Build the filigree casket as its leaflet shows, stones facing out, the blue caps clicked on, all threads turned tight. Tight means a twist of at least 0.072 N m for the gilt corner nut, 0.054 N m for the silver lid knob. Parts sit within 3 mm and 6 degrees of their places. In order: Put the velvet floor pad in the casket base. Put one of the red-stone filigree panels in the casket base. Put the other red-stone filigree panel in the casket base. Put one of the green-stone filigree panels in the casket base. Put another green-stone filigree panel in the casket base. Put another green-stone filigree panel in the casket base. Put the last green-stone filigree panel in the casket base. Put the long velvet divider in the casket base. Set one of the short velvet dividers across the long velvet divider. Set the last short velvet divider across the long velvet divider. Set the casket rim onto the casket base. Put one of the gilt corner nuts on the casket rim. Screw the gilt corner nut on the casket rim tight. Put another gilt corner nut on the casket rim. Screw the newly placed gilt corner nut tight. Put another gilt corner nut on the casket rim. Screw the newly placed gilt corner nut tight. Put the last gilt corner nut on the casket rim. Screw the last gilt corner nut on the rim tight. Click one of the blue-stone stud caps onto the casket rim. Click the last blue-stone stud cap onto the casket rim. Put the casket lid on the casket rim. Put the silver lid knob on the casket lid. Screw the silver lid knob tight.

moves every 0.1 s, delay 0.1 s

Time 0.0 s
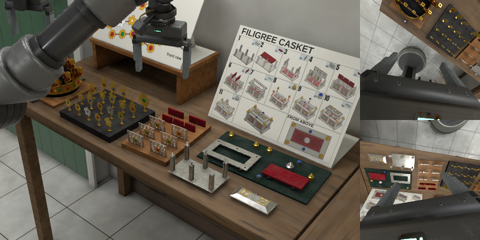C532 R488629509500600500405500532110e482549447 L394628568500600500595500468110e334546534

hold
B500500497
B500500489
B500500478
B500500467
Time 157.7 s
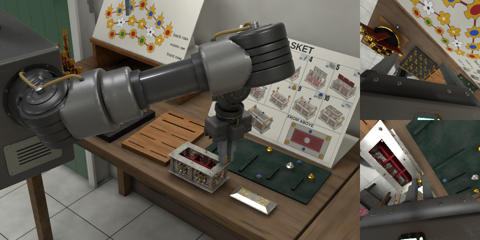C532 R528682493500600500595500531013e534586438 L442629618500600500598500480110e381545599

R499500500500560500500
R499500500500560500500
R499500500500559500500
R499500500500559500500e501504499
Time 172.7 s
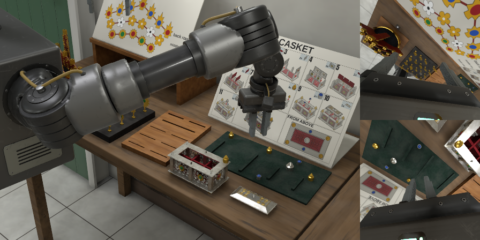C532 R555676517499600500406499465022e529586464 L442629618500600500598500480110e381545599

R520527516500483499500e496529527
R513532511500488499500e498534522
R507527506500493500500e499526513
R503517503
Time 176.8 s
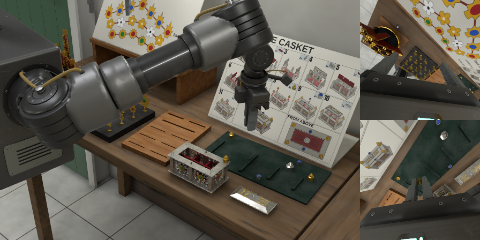C532 R543674519500600500544500410013e528581463 L442629618500600500598500480110e381545599

R477500496500447500500
R477500496500447500500e498491496
R476499496500448500500e500496496
R477499496500447500500
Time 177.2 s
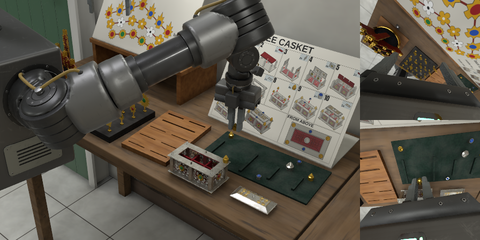C532 R533674518500600500595500468013e527578461 L442629618500600500598500480110e381545599

R478500495500447500500
R477500495500447500500
R476500496500447501500e498496500
R476500496499447501500e499498501
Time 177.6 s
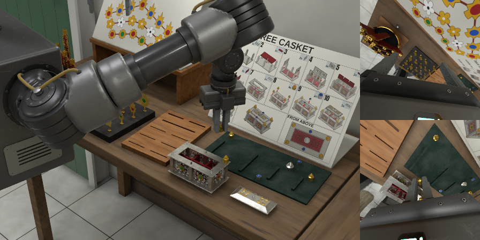C532 R522674516500600500585500553013e526575460 L442629618500600500598500480110e381545599

R476500496499447500500
R478499496500449500500
R478500496500451500500
R480500496500455500500
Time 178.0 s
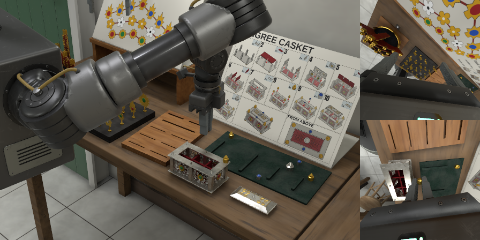C532 R512674514500600500523500597013e524572462 L442629618500600500598500480110e381545599

R483500497500460500500
R485500498500467501500e495493504
R488500498500473501500
R491502498500480500500
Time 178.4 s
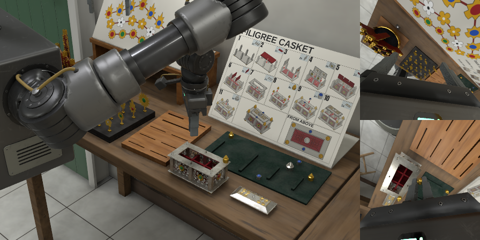C532 R506674513500600500473500596013e522570463 L442629618500600500598500480110e381545599

R494504498500486500500
R497505499500492500500
R499505500
hold
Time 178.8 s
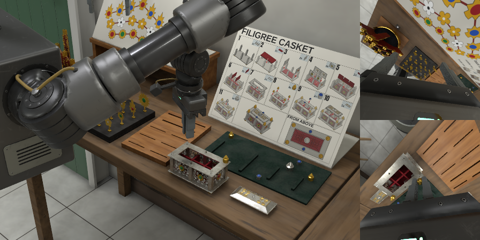C532 R504676512500600500460500591013e522571464 L442629618500600500598500480110e381545599

R500501500500500500500
hold
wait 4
R499500499
R498502498
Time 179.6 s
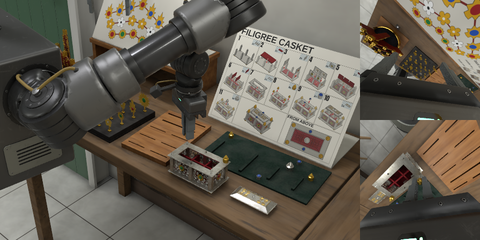C532 R504676512500600500460500591013e523571465 L442629618500600500598500480110e381545599

R498504498
R499505499
R500505500
R500505500
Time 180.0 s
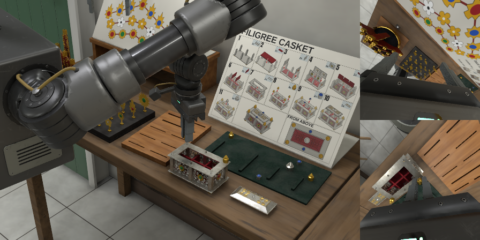C532 R504678512500600500460500591013e523572465 L442629618500600500598500480110e381545599

R500505500
R500506500
R500506500
R500500500
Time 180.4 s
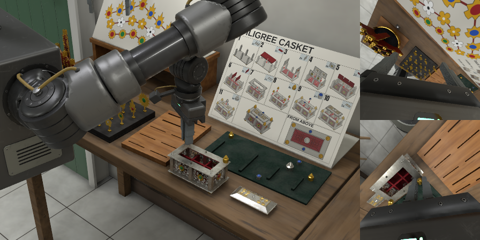C532 R504680512500600500460500591013e523574466 L442628618500600500598500480110e381545599

hold
hold
hold
hold
hold
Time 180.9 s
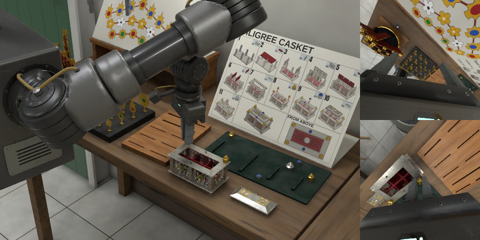C532 R504680512500600500460500591013e523573465 L442629618500600500598500480110e381545599

R500502500
R500504500
hold
hold
hold
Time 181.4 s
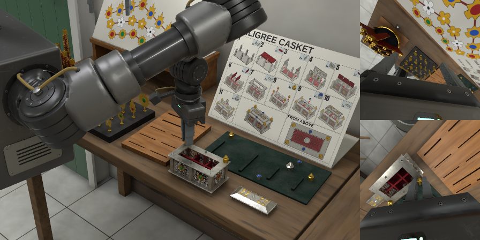C532 R504681512500600500460500591013e524574466 L443629618500600500598500480110e381545599

hold
hold
hold
R499501500
hold
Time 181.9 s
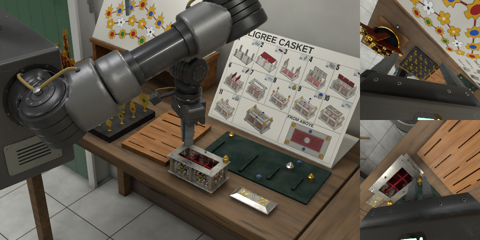C532 R504681512500600500460500591013e524574466 L442629618500600500598500480110e381545599

R500501499
R500500500
hold
hold
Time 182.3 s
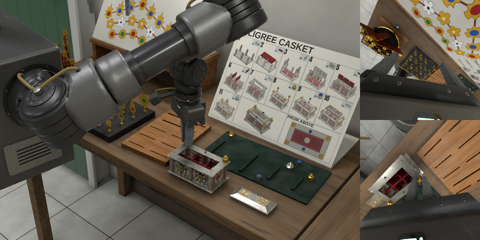C532 R504681512500600500460500591013e524575466 L442629618500600500598500480110e381545599

R500500499500524500500
R500500499500548500500
R500500499500558500500e503505498
R500500499500559500500
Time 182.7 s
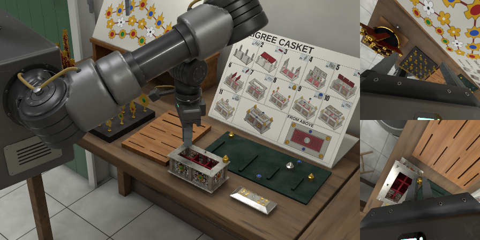C532 R504681512500600500514500599013e525576465 L442629618500600500598500480110e381545599

R500500499500560500500
R500500499500560500500
R500500499500559500500e502504499
R500500499500559500500
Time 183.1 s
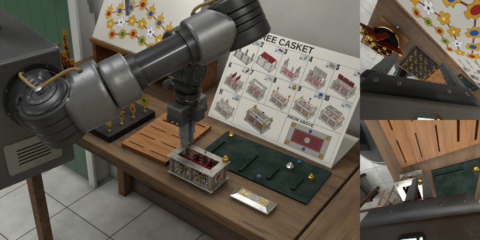C532 R504681512500600500579500561013e526579465 L442629618500600500598500480110e381545599

R500500500500559500500
R500500500500560500500e502505499
R500500500500559500500
R500500500500559500500
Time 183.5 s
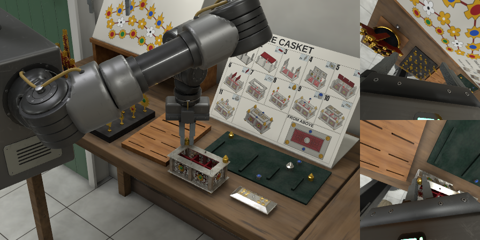C532 R503681512500600500598500478013e527581464 L442629618500600500598500480110e381545599

R500501499500559500500e502505499
R500501499500559500500
R500501499500559500500
R500501500500560500500
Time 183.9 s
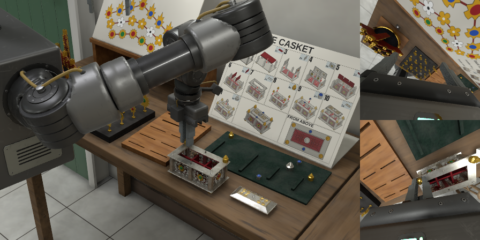C532 R503681512500600500546500411013e528584463 L442629618500600500598500480110e381545599

R500501500500559500500e501504500
R500501500500559500500
R500501500500560500500
R500501499500559500500
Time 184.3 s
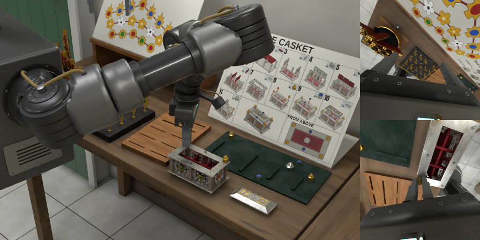C532 R503681512500600500461500408013e529586463 L442629618500600500598500480110e381545599

R500501499500559500500e501504500
R500501499500559500500
R500501499500560500500
R500501499500559500500
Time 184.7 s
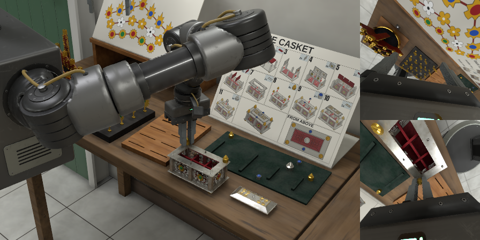C532 R503681512500600500404500471013e530589462 L442629618500600500598500480110e381545599

R500501499500559500500e498496502
R500501499500555500510e497491502
R500501499500537500508
R500501499500512500500
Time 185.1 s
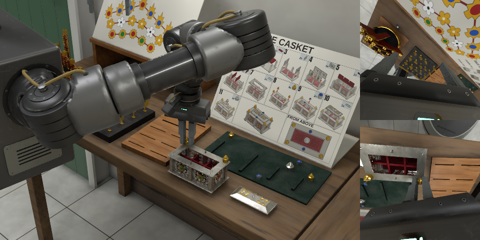C532 R504681512500600500416500554015e530587463 L442629618500600500598500480110e381545599

R500501500500480500500
R499500500500454500500e498493501
R499499500500442500500
R499499500500440500500
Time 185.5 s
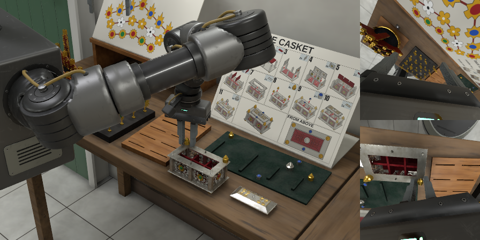C532 R504682512500600500400500504021e529586463 L442629618500600500598500480110e381545599

R499500500500439500500
R500500500500440500500e497492502
R500500500500440500500
R500499500500440500500
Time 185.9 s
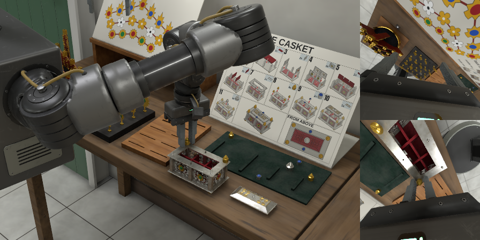C532 R503682512500600500426500432021e528583464 L443629618500600500598500480110e381545599

R500500500500440500500e497494502
R501500500500440500500
R500500500500440500500
R500500499500440500500e497494502
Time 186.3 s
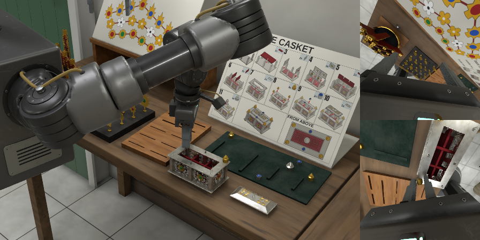C532 R503682512500600500517500401021e527581464 L442629618500600500598500480110e381545599

R500500499500440500500
R500499500500440500500
R500499500500440500500e497493502
R500500500501441500500
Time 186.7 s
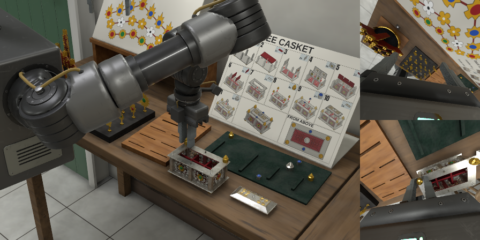C532 R503682512500600499581500442021e526579465 L442629618500600500598500480110e381545599

R500500500500440500500
R500500500500440500500e496493502
R500500500500440500500
R500500500500440500500
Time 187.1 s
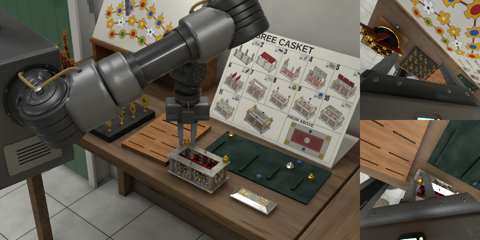C532 R504682512500600500596500527021e524576466 L442629618500600500598500480110e381545599

R500500500500440500500
R500500500500440500500e502503498
R500499500500441500500
R500500499500440500500
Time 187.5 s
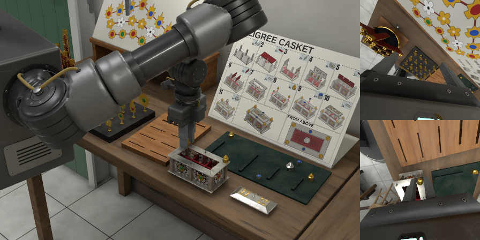C532 R503682512500600500541500591021e524576466 L442629618500600500598500480110e381545599

R500500500500440500500
R500500500499444500480e496493504
R500500500499464500500
R500499500500487500500
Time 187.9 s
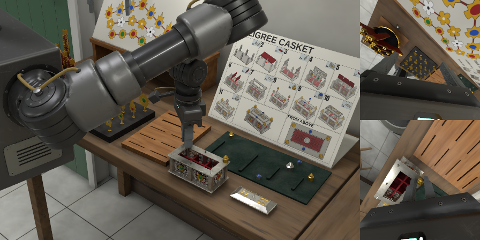C532 R504682512500600500460500592021e523574467 L442628618500600500598500480110e381545599

R500500500
hold
hold
hold
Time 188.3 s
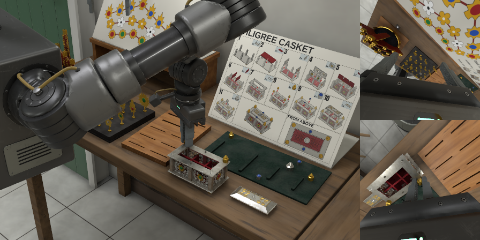C532 R503682512500600500456500590013e523574467 L442629618500600500598500480110e381545599

hold
R500500500500525500500
R500500500500549500500
R500500499500558500500e503505497
R500500499500559500500
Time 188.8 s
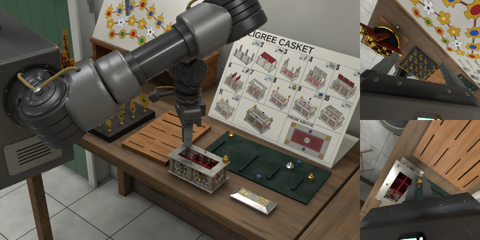C532 R503682512500600500500500600013e524576466 L442629618500600500598500480110e381545599

R500500499500560500500
R500500499500560500500e503505498
R500500499500559500500
R500500499500560500500
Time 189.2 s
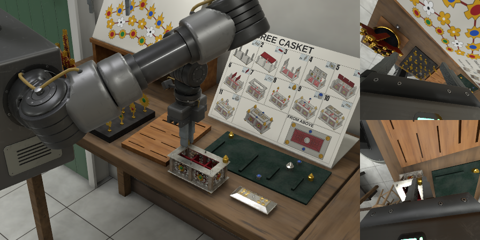C532 R503682512500600500584500555013e526578465 L442629618500600500598500480110e381545599

R500500499500560500500
R500500499500560500500e502504499
R500500499500559500500
R500500499500559500500
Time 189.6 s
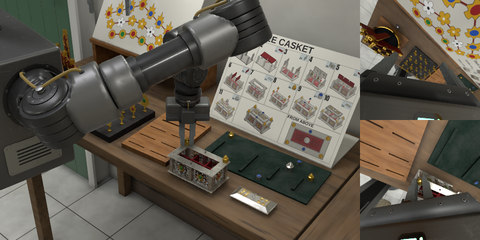C532 R503682512500600500598500481013e527581464 L442629618500600500598500480110e381545599

R500500499500560500500
R500500499500560500500e501504500
R500500500500560500500
R500500500500559500500
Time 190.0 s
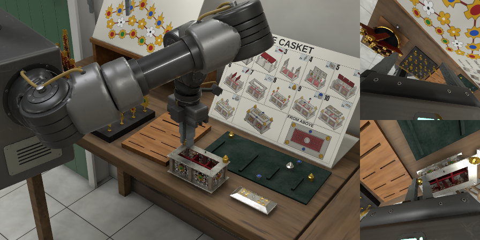C532 R503682512500600500547500412013e528583463 L442629618500600500598500480110e381545599

R500500500500559500500
R500500500500560500500e501504500
R500500500500560500500
R500500500500560500500
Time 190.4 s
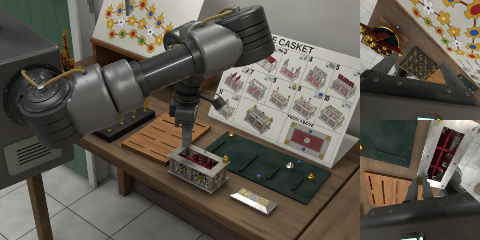C532 R504682512500600500451500413013e529586463 L442629618500600500598500480110e381545599

R500500500500559500500e501505500
R500500500500559500500
R500500500500560500500
R500500500500560500500e501504500
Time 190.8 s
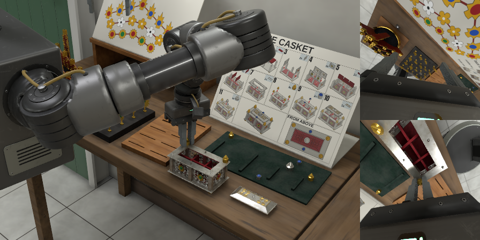C532 R504682512500600500402500482013e530589463 L442629618500600500598500480110e381545599

R500500500500559500500
R500500500500556500510
R500500500500538500507
R500500500500513500500
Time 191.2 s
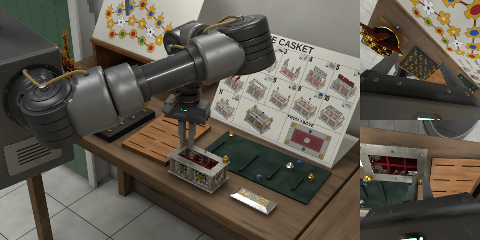C532 R503682512500600500414500551013e530591462 L442629618500600500598500480110e381545599

R500500500500480500500e500496499
R500500500500454500500
R499500500500441500500
R500500499500440500500e497493502
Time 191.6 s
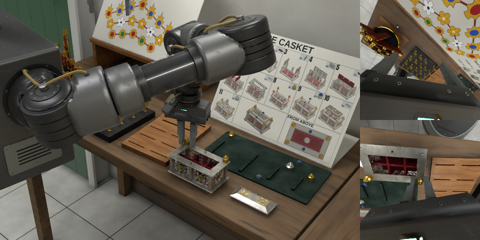C532 R503682512500600500400500503020e530589463 L442629618500600500598500480110e381545599

R500500500500440500500
R500500500500439500500
R500500500500440500500e498494501
R500500500500441500500
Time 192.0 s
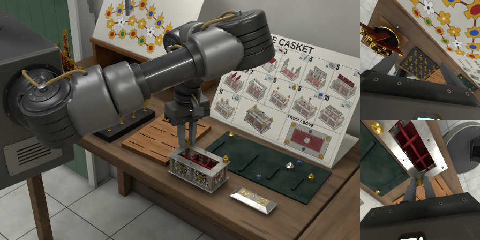C532 R504682512500600500426500432020e529587463 L442629618500600500598500480110e381545599

R500499500500440500500
R499499500500439500500e498494501
R500500500500440500500
R500500499500441500500
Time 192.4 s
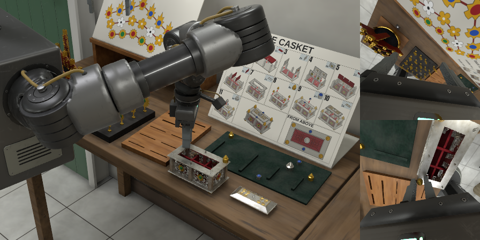C532 R503682512500600500517500402020e528584464 L442629618500600500598500480110e381545599

R500500500500441500500e497493502
R500500500500440500500
R500500500500440500500
R500500500500440500500e497494502
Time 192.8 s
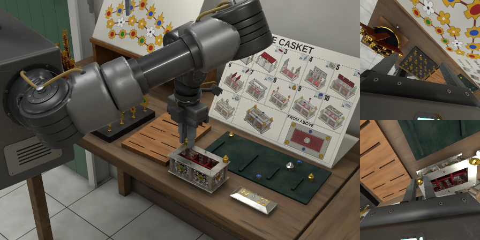C532 R503682512500600500587500451020e527582464 L442629618500600500598500480110e381545599

R500500500500440500500
R500499500500440500500
R500500500500441500500e497493501
R500500500500440500500
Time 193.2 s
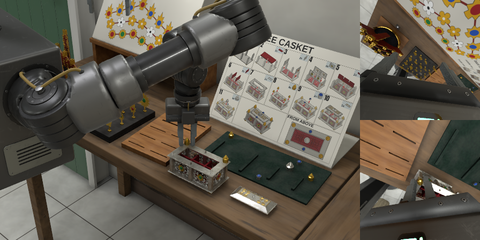C532 R503682512500600500596500527020e526579465 L442629618500600500598500480110e381545599

R500499500500440500500
R500500499500440500500e497493501
R500500500500441500500
R500500500500440500500
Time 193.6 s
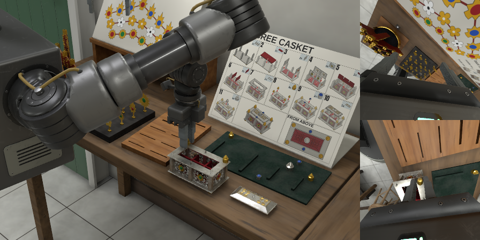C532 R504682512500600500530500595020e525577466 L442628618500600500598500480110e381545599

R500500500500440501500e497494502
R500500500500445500480
R500499500500465500500
R500500499500487500500
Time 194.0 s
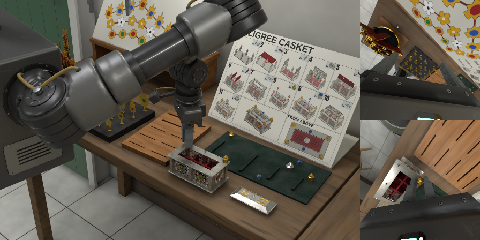C532 R503682512500600500461500592018e524574467 L442629618500600500598500480110e381545599

R500500500500498500500
hold
hold
R500500500500525500500
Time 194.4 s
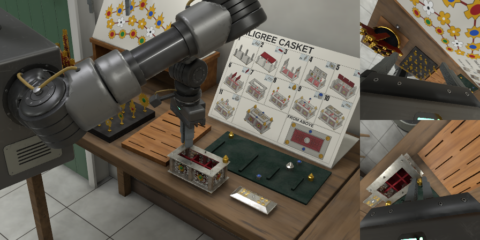C532 R503682512500600500459500591013e523574467 L442629618500600500598500480110e381545599

R500500500500549500500
R500500500500559500500e502505499
R500500500500559500500
R500500499500560500500
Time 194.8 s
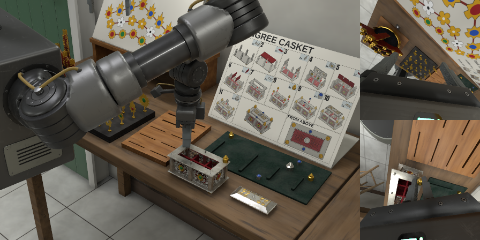C532 R503682512500600500543500590013e525577466 L442629618500600500598500480110e381545599

R500500499500560500500
R500500499500559500500e502504499
R500500499500559500500
R500500499500560500500
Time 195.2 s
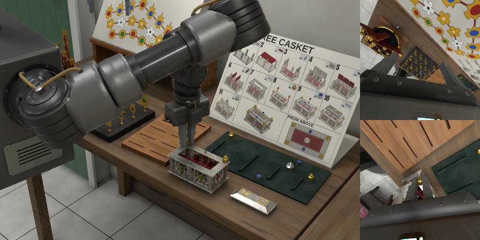C532 R503682512500600500594500534013e526579465 L442629618500600500598500480110e381545599

R500500499500559500500e503504497
R500500500500560500500
R500500500500560500500
R500500500500560500500
